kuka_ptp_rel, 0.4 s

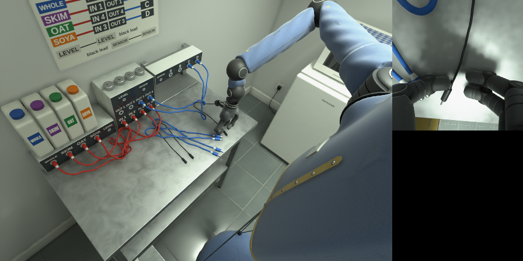R joints 90 62 -122 129 -64 -19 -113, 498 -355 2, 1 1 -100, -9 -100 -1, 23, tips 0 -24 158, 15 23 160, -15 22 160. Torso joints 797. Base. Camera 244 391 898, 31 -55 -77, -80 -59 10

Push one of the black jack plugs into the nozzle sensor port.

PTP_REL {A1 -0.01, A2 0.06, A3 0.24, A4 0.34, A5 -0.35, A6 0.06, A7 2.84}
